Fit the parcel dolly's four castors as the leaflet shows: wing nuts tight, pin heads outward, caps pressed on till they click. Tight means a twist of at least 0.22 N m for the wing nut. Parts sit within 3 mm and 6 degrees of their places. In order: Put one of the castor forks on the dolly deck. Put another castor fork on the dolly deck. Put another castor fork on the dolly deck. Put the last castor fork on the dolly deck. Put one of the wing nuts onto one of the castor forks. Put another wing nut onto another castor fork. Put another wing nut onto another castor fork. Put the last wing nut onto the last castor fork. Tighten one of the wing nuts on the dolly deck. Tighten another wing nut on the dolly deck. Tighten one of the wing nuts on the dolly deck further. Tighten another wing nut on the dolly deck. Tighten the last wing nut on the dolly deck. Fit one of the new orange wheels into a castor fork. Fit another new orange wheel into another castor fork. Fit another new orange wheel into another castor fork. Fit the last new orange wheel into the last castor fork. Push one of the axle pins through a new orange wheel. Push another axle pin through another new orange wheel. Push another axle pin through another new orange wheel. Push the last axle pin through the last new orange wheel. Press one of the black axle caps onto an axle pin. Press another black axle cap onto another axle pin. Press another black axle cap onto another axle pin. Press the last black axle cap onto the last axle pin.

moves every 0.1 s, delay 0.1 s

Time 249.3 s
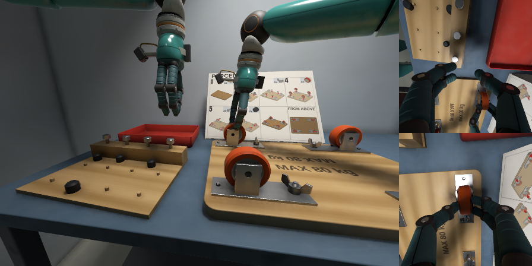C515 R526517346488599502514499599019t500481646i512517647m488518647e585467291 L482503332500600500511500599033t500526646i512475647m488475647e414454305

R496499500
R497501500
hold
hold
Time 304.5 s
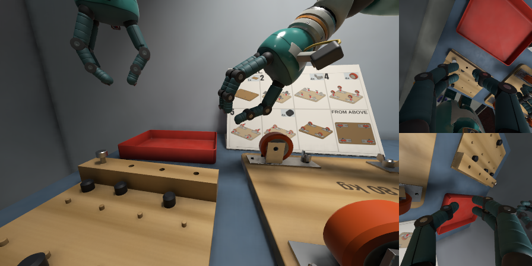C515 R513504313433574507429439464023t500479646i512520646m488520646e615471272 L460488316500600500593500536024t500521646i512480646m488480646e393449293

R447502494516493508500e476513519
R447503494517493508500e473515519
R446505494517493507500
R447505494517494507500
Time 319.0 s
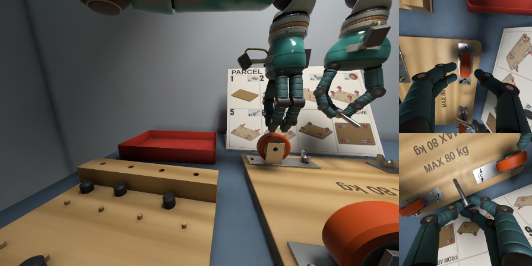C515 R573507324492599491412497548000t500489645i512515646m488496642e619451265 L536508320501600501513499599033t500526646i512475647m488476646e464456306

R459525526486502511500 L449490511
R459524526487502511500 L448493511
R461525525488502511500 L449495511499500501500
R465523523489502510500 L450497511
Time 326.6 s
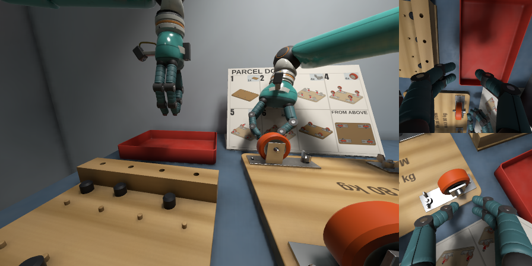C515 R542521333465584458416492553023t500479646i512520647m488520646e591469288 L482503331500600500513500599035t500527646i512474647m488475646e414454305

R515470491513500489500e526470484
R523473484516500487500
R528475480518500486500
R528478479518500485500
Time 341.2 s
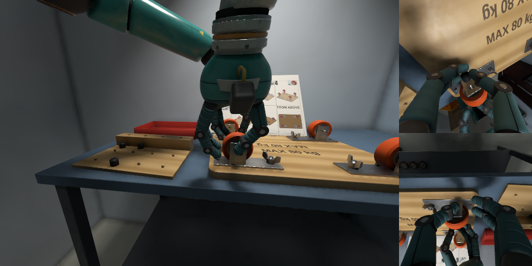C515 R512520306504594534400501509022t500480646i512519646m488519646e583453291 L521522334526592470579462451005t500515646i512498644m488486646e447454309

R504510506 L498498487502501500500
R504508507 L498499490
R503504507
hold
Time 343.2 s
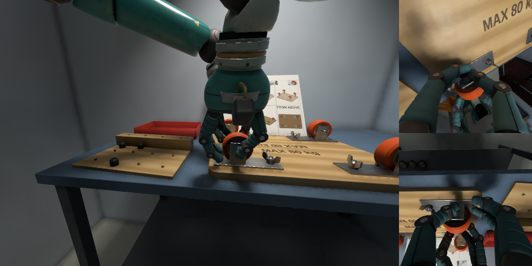C515 R513523309504594534400501509022t500479645i512519646m488519646e584455291 L520521327525593472579463450002t500513645i512502643m488485646e442451309

Lt500501500i500498501m500499500
Lt500502500i500497501m500498500
Rt500501500 Lt500503500i500495501m500497500
Lt500505500i500494501m500496500
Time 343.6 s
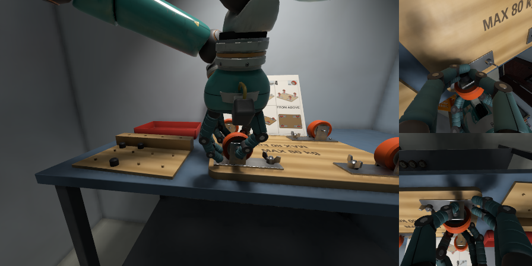C515 R513523309504594534400501509022t500480645i512519646m488519646e584455291 L520522327525593472579463450006t500514645i512500644m488483647e442451309

Lt500507500i500485502m500495500
Lt500507500i500486502m500498500
Lt500507501i500488502m500501500
Lt500506501
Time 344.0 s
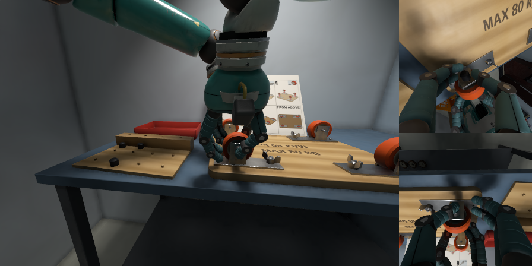C515 R513523309504594534400501509022t500480645i512519646m488519646e584455291 L520522327525593472579463450020t500520645i512486646m488479647e442451309

hold
Li500498500
Lt500501500
hold
Lt500499500
Lt500498500
L500500502500499500500
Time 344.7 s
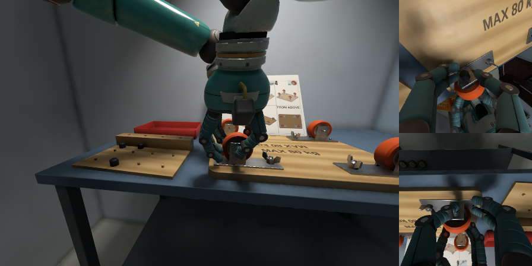C515 R513523309504594534400501509022t500480645i512519646m488519646e584455291 L520522327525593472579463450026t500524646i512481646m488481647e442451309

L500500509499495501500t500498500
Rt500499500 L498501515498490503500t500498500
L494503513496484505500t500498500
L490503507495480506500t500498500
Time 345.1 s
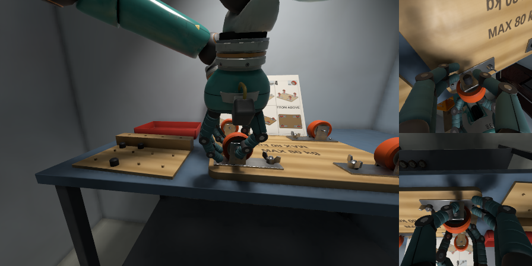C515 R513523309504594534400501509022t500480645i512519646m488519646e584455291 L519522331526593473584465460023t500522646i512481646m488481647e443452309

L489503501495481506500
L491502496496486504500
R501500503 L495501494498492502500
R501500505 L498500494
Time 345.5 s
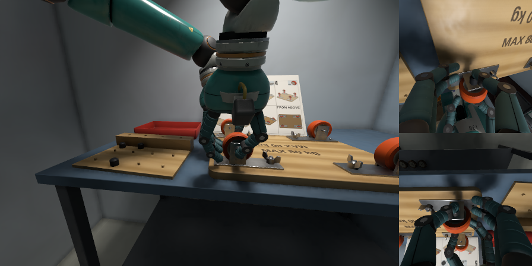C515 R513523309504594534400501509022t500480645i512519646m488519646e584455291 L515523331526593472594469484022t500520646i512481646m488481647e440451309

R501500508 L499501493
R501499510 L499501491e498495499
R501498512 L499501489e498495499
R501498515t500500501 L499502487e498496499
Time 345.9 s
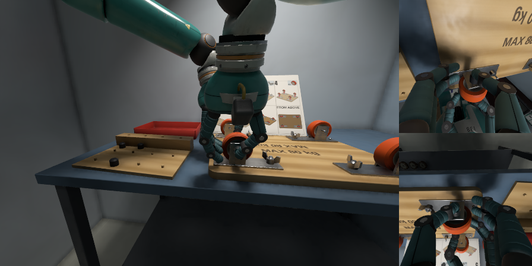C515 R513524309504595532400501509022t500480645i512519646m488519646e584455291 L515523330527593474594469487022t500520645i512481646m488481647e438449309

R502498516 L498503486
R502498517 L498504485
hold
Rt500497501
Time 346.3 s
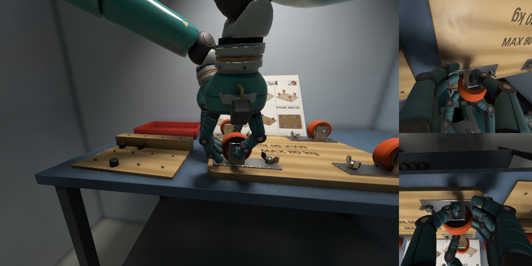C515 R513524310504595531400502510020t500482645i512519646m488519646e584456291 L514522330528593476594469488022t500520645i512481646m488481647e437448308

Rt500497502
Rt500496502
Rt500495502
L500504484
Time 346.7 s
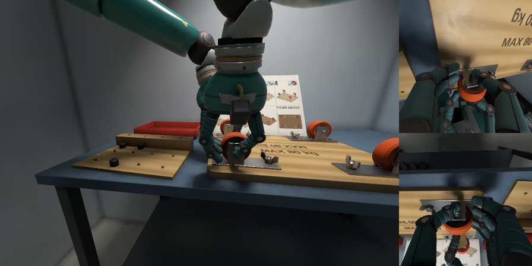C515 R513524310504595531400502510019t500483645i512519646m488519646e584456291 L514522330528593476594469489021t500520645i512481646m488481647e437448308

R501497510t500494502 L501504488t500501501
R501497505 L501504493
R501498500t500494502 L502503498
R500499497t500495502 L502503503t500502501
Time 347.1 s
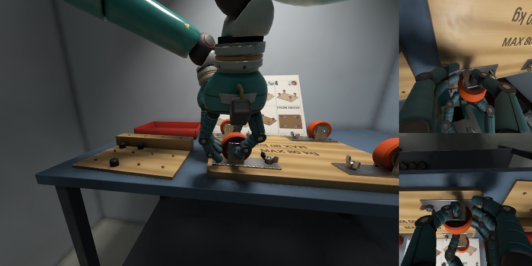C515 R513524310504594533400501510021t500480645i512519646m488519646e584455291 L514523330527593474594469488021t500519645i512481646m488481647e438448308

R500499495t500495502 L502501505
R500500493 L502501506
Rt500501499 L501500504t500500499
Rt500504498
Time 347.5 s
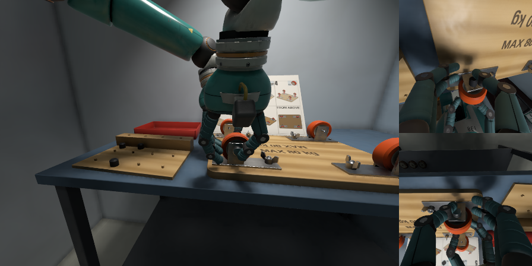C515 R513524307504594534400501509026t500476647i512519646m488519646e584455291 L515523332526593472594470486023t500521646i512481646m488481647e441450309

hold
hold
R495489499502505504500 L500483502
R488480499503511508500e496489500 L500465503
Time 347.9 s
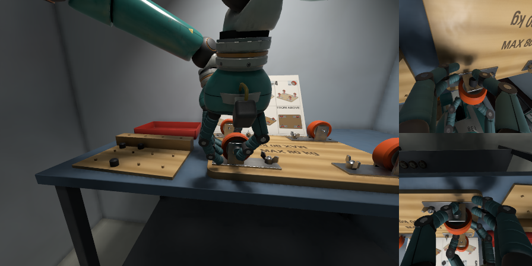C515 R513523307504594534400501510022t500479645i512519646m488519646e584455291 L515523332526593472594470485022t500521645i512481646m488481647e441451309

R480484500504517513500 L500453502
R472494503505522517500 L499450500
R469499504505524519500 L500447500e504472492
R468500505505524520500 L500448501e506473491
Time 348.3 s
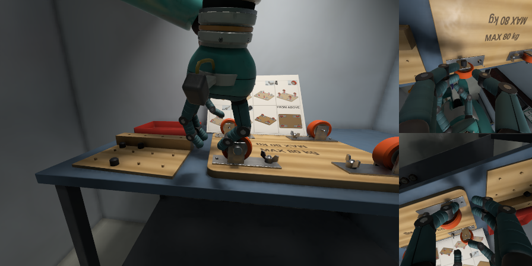C515 R503517308495591540409479536022t500479645i512519646m488519646e581454292 L515501333526593473594469485022t500521645i512481646m488481647e440442307

R469502504504523521500 L500447500e506478492
R469503504503522522500 L500448500
R469503505502522523500 L501451500
R469504505501522523500 L500459500
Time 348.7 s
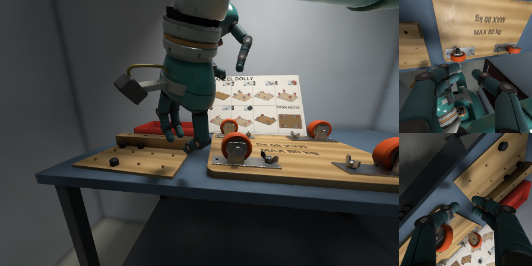C515 R489518310482585549438452562022t500479645i512519646m488519646e573462294 L515478333526593473594469485022t500521645i512481646m488481647e442432303

R469504505500522524500 L500475500500500501500
R468504504499521524500
R469505504498520525500 L500500500
R469505505498519525500
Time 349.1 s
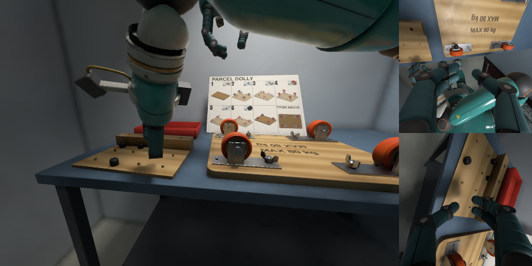C515 R474519312470577556481438576022t500479645i512519646m488519646e566474295 L515469333525593473594470485022t500521645i512481646m488481647e446428301

R469505505497518525500e484531495
R469505504496517526500e484531493
R469506504495517527500e483535490
R470506504495516526500
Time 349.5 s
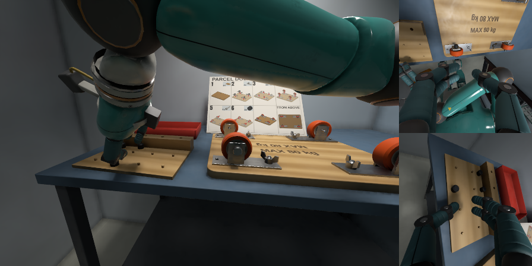C515 R460522315458567561527445579022t500479645i512519646m488519646e558489293 L515469333525593473594470485022t500521645i512481646m488481647e446428301

R473505504495513523500
R478504503495510519500
R488502502497506512500
hold
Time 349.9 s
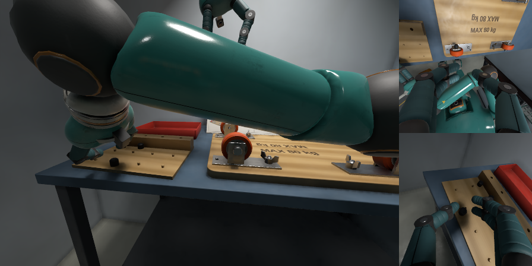C515 R449523316451558565556464575022t500479645i512519646m488519646e551503288 L515469333525593473594470485022t500521645i512481646m488481647e446428301

R500500500
hold
hold
R501510503500501499500e501501499
R502519506500502499500e502505497
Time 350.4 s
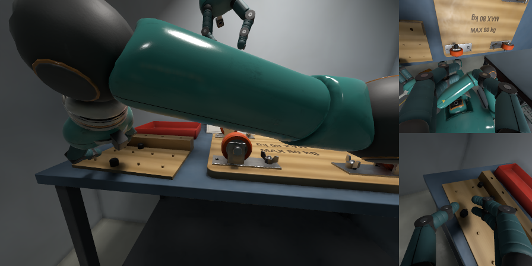C515 R449523316450557565557465574022t500479645i512519646m488519646e551504287 L515469333525593473594470485022t500521645i512481646m488481647e446428301

R502519505e502508496
R501514502e502507497
R500507500
hold
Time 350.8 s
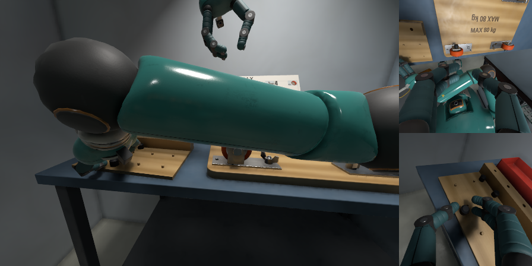C515 R450531318452557566558465573022t500480645i512519646m488519646e552507285 L515470333525593472594470485022t500521645i512481646m488481647e446428301

R501502500
hold
Rt500499501
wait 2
R502503501t500504500i500495500m500496500
Rt500505500
Ri500495500m500496500
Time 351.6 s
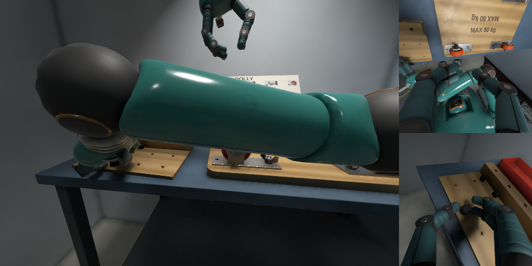C515 R450531318451557566558465573019t500482645i512519647m488518646e552507285 L515470333525593473594470485022t500521645i512481646m488481647e446428301

Rt500504500i500495500m500496500
Rt500499500i500495500m500501500
R501501501i500495500
Ri500495500
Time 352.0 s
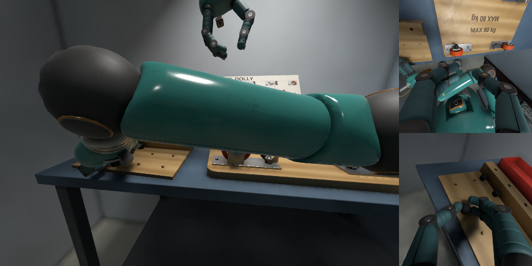C515 R450531318451557566558465573011t500486645i512512647m488516647e552508285 L515470333525593473594470485022t500521645i512481646m488481647e446428301

Ri500495500m500499500
Ri500495500m500499500
Rt500502499i500498499m500497499
Rt500507498i500496498m500493498
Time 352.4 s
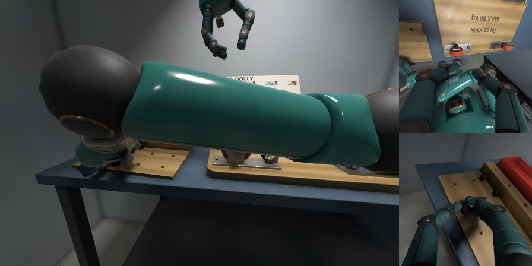C515 R450531318451557566558465573010t500485645i512507647m488517647e552507285 L515470333525593473594470485022t500521645i512481646m488481647e446428301

Rt500512496i500493496m500490497
Rt500508498i500496498m500493498
Rt500503499i500501500m500494498
R500492500t500501500i500502501
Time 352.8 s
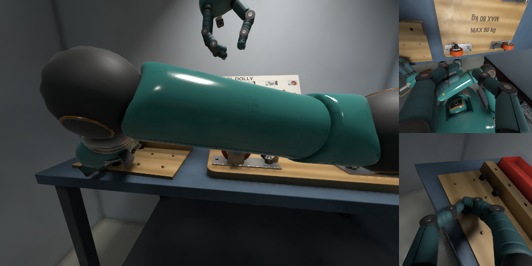C515 R450531318452557566558465573003t500489644i512501644m488517647e552507285 L515470333525593473594470485022t500521645i512481646m488481647e446428301

R500478500
R500465500t500503499m500493498e496482509
R499456500e494475511
R500454500e493474510
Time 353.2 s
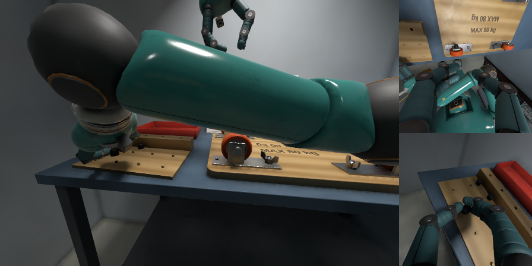C515 R450523318452557566558465573005t500487645i512503645m488516647e551503287 L515470333525593472594470485022t500521645i512481646m488481647e446428301

R500457500e493476509
R500470500e495483506
R499485500
hold
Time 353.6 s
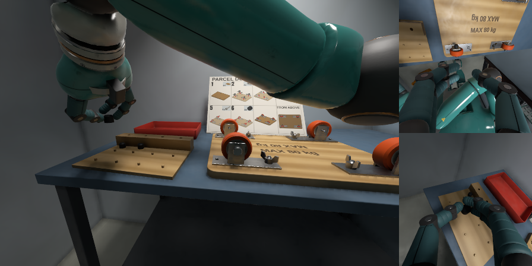C515 R450505318452558566558465573005t500487645i512503645m488516647e549494291 L515470333525593472594470485022t500521645i512481646m488481647e446428301

hold
hold
B500499500
B500495503
B501490507
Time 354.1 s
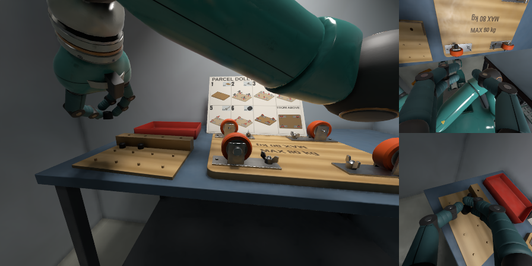C515 R450505319452557566558465573005t500487645i512503645m488516647e549493291 L515470333525593472594470485022t500521645i512481646m488481647e446428301

R502500499 B501485511
B501481514
R501500500 B501477517
B501473520
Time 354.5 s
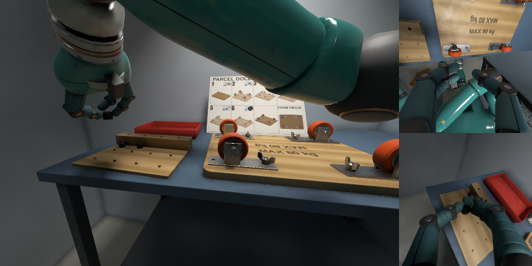C515 R450505318452557566558465573005t500487645i512503645m488516647e549493291 L515470333526593472594470485022t500521645i512481646m488481647e446428301

B502470522
B502468524
B502466525
B502464526
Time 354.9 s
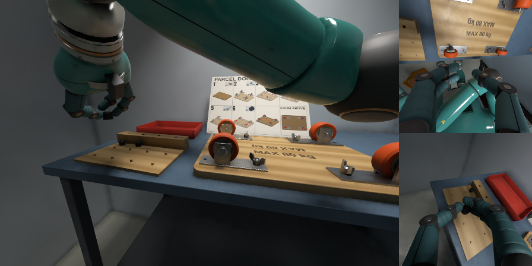C515 R450505318452557566558465573005t500487645i512503645m488516647e549493291 L515470333526593473594470485022t500521645i512481646m488481647e446428301

B503463527
B503464527
B502464527
B502466526
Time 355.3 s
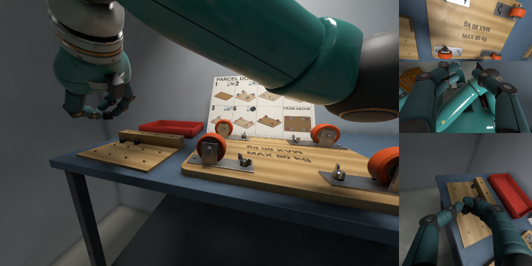C515 R450505318452557566558465573005t500487645i512503645m488516647e548493291 L515470333525593473594470485022t500521645i512481646m488481647e445428301

B502469523
B502471521
B501474519
B501478517
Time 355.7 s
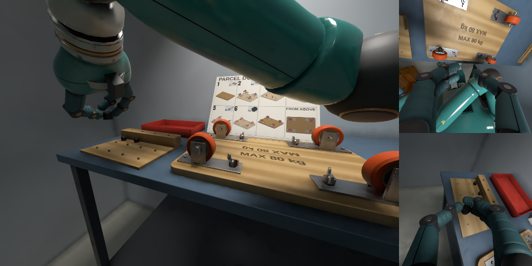C515 R450505318452557566558465573005t500487645i512503645m488516647e548493291 L515470333525593473594470485022t500521645i512481646m488481647e445428301

B501482513
B501487510
B500492506
hold
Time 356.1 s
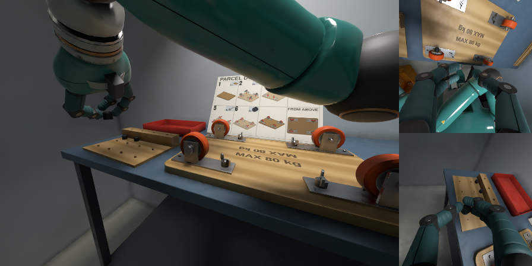C515 R450505318452557566558465573005t500487645i512503645m488516647e548493291 L515470333525593473594470485022t500521645i512481646m488481647e445428301

hold
hold
hold
hold
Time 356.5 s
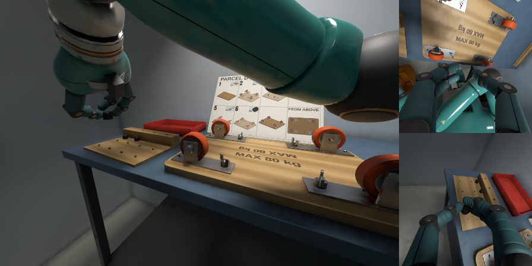C515 R450505318452557566558465573005t500487645i512503645m488516647e549493291 L515470333525593473594470485022t500521645i512481646m488481647e446428301

hold
hold
R515490498493501503500
R532480497486502506500
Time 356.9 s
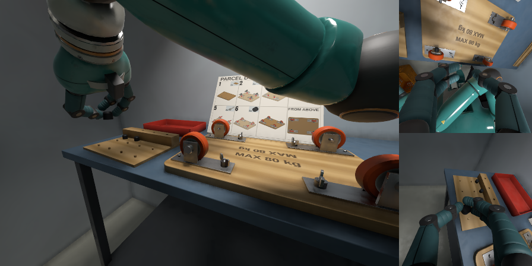C515 R450505318452557566558465573005t500487645i512503645m488516647e549493291 L515470333525593473594470485022t500521645i512481646m488481647e446428301

R545482496482502507500t500505498i500499500e538503500
R551489494480502507500t500506497i500498499m500492497e543506496
R554494494480503507500t500508497i500497499m500491497e544510492
R554497494480504506500t500508497i500497499m500490497e543511489
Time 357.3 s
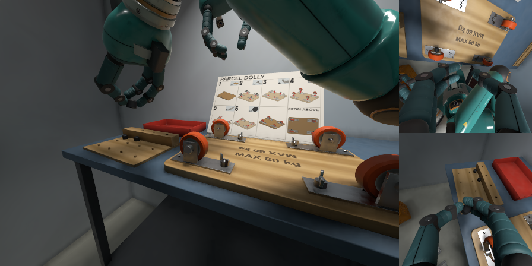C515 R468498316447567552563490577004t500488645i512502645m488516647e563495291 L515470333525593473594470485022t500521645i512481646m488481647e446428301

R554500494479504505500t500509496i500497498m500489496e541510487
R554501495479504504500t500510496i500497499m500487496
R554504495479505503500i500497499m500487495
R554504494479505502500
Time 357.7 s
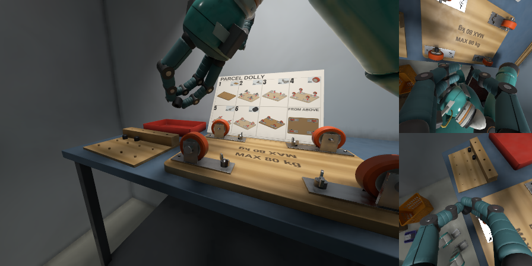C515 R492498313444576533567518572002t500489644i512500643m488517647e582500285 L515470333526593473594470485022t500521645i512481646m488481647e446428301

R554505494479505502500m500486495
R553506495479505501500
R553508495479505500500e538491479
R553509495479506499500e540486478
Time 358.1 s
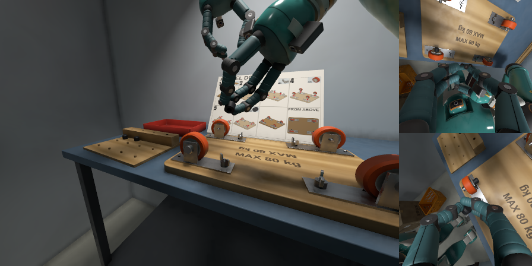C515 R515500310443581513571541557001t500489644i512499643m488517647e597502277 L515470333526593473594470485022t500521645i512481646m488481647e446428301

R553511495479506498500t500505498i500501500m500489496e537482477
R552513495479505497500t500502499i500503501m500491497e535478476
R551514495480505496500e530479478
R551517495480506496500e524481480
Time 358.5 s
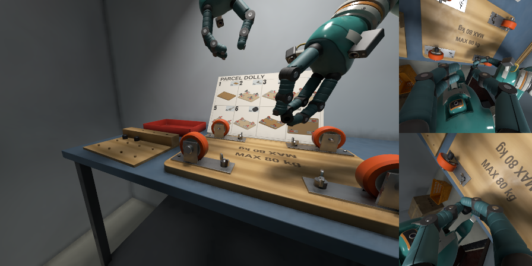C515 R539505307445583491576554536002t500489645i512500644m488517647e614494266 L515470333526593473594470485022t500521645i512481646m488481647e445428301

R549520495480506495500t500504499m500492498e519481483
R547522496481505494500e515480487
R540528496482505494500e510484492
R531529497485504494500e504490498
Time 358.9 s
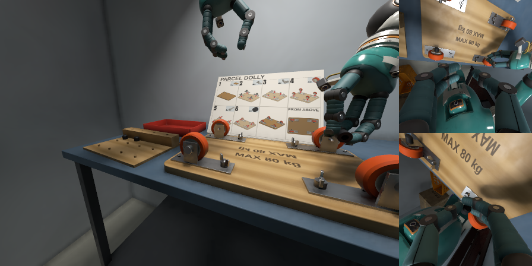C515 R561513305450581470582556512004t500487645i512502644m488516647e623486259 L515470333526593473594470485022t500521645i512481646m488481647e446428301

R518524499490503495500
R507517500494502496500 L502502498
R502508500497500498500 L510511485503500498500
R500502500 L519521471507501496500
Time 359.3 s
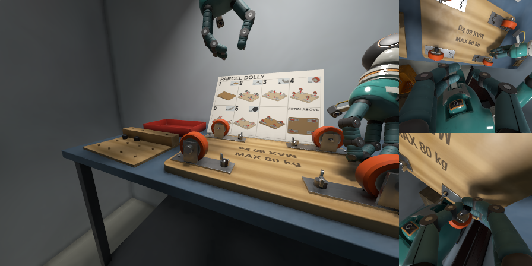C515 R570523304453578459586551499004t500487645i512502644m488516647e624485258 L515470333525593473594470485022t500521645i512481646m488481647e446428301

L523526463508501495500
L525527461508500494500
L526528461508500494500
L525530461509501495500e503491495
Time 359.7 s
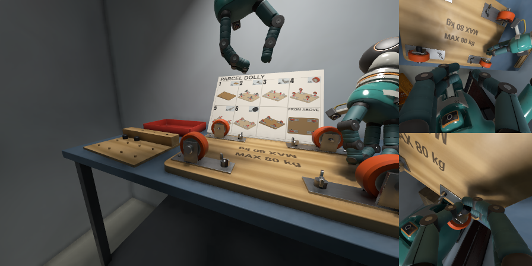C515 R570524303454578458586550499004t500487645i512502644m488516647e623485259 L525481318531593483592466481022t500521645i512481646m488481647e439426300

L525531461509501495500e511491495
L525531461508501495500e517490494
L524531463508501495500
L524532464509501495500
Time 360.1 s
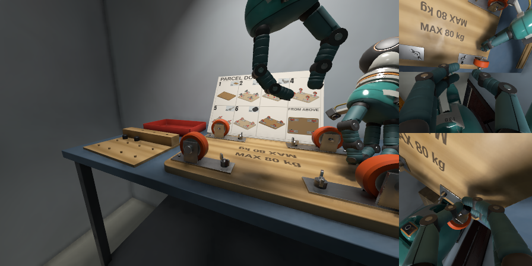C515 R570524303454578458586550499004t500487645i512502644m488516647e623485259 L537494302538593495589462475022t500521645i512481646m488481647e444422298

L524534464509500495500
L522535465509500495500e547486478
L520538468508501496500e545501486
L517537473507500496500e538517497
